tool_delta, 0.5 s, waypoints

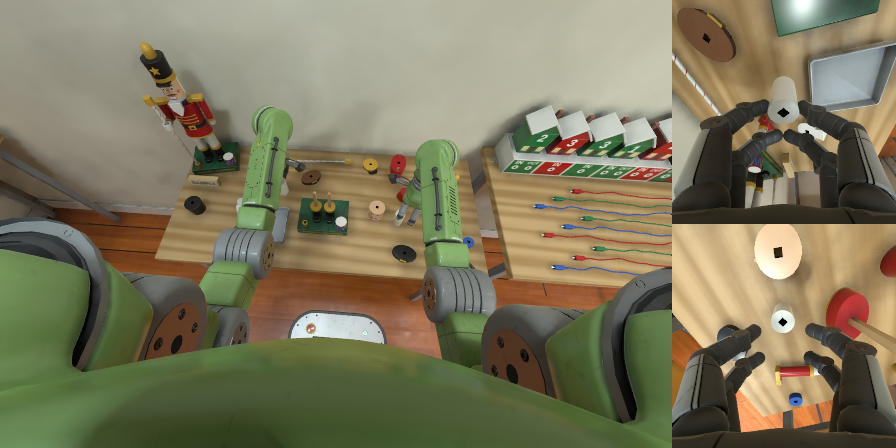R 231 703 379, 0 100 0, 43 0 90, 49, tips 19 -33 146, 18 32 147, -18 32 146, -18 -32 147. L -198 682 480, -19 98 7, -30 1 -95, 28, tips 19 21 146, 18 -23 146, -18 -9 142, -18 7 143. Base. Camera 801, 0 90 43, 100 0 0

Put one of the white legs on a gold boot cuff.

R499500500500500500501t500500500i500500500m500500500r500500500 L602523349512500560486t500491497i500513496m500500499r500500500 B500500500
